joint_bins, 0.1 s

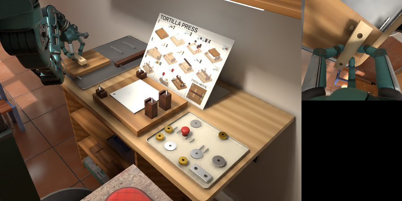R joints -53 35 107 -37 -110 -146, 424 328 84, 3 0 -100, -100 7 -3, 34, tips 0 -30 152, 20 12 151, -20 12 150. Torso joints 620. Base. Camera -172 -780 723, 57 55 -61, 69 -72 -1

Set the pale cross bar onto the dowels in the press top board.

128 128 128 128 128 128 33 128 128 128 128 128 128 128 128 128 128 128 128 128
